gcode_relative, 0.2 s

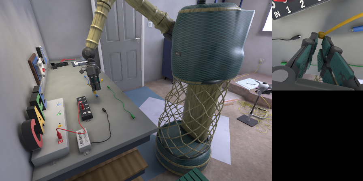R 753 -154 111, 0 34 -94, -51 -81 -30, 12. Base. Camera 865 716 516, -38 -80 -46, -90 44 -2

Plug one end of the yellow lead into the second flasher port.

G91 G1 X25.3 Y13.4 Z5.8 A-7.3 B-6.1 C7.2 S0.1
